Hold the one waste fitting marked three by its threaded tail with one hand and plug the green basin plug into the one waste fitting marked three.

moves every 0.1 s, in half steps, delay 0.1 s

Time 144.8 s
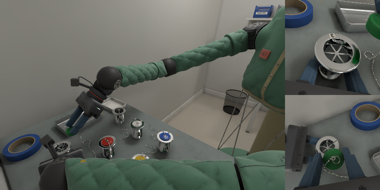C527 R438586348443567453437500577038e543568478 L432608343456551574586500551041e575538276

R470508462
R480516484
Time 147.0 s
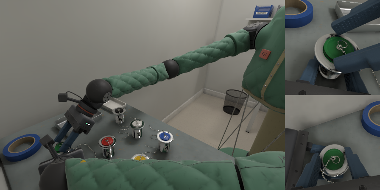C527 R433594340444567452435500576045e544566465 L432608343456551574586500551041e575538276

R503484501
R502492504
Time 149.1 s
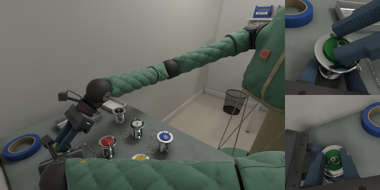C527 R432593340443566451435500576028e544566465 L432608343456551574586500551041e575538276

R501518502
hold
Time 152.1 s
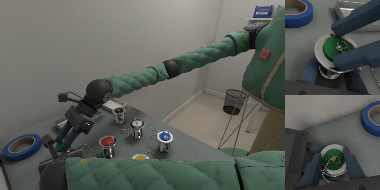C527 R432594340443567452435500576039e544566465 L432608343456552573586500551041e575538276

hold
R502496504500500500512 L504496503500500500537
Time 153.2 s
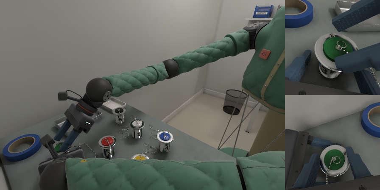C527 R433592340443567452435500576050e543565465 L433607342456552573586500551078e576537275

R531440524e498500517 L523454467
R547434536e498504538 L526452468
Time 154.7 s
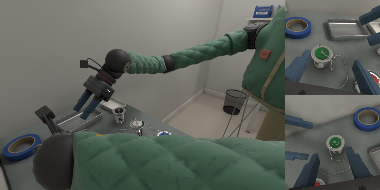C527 R449571352443567452435500576050e541564485 L445579332456552573586500551078e590519260

R499498503
hold
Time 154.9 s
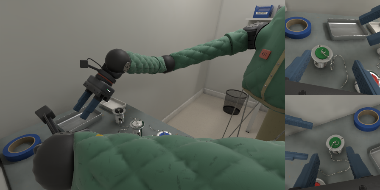C527 R448571352443567452435500576050e541564485 L446579332456552573586500551078e590519260

hold
hold
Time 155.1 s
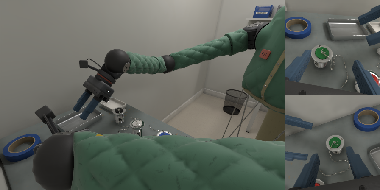C527 R448571352444567452435500576050e541564485 L445579332456552573586500551078e590519260

hold
hold
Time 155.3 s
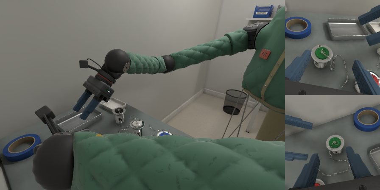C527 R448571352443567452435500576050e541564485 L445579332456552573586500551078e590519260

hold
hold
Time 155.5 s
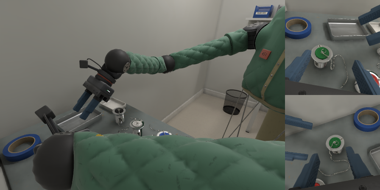C527 R448571352443567452435500576050e541564485 L445579332456552573586500551078e590519260

hold
hold
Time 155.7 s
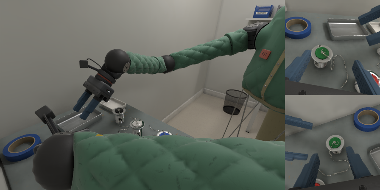C527 R448571352443567452435500576050e541564485 L445579332456552573586500551078e590519260

done
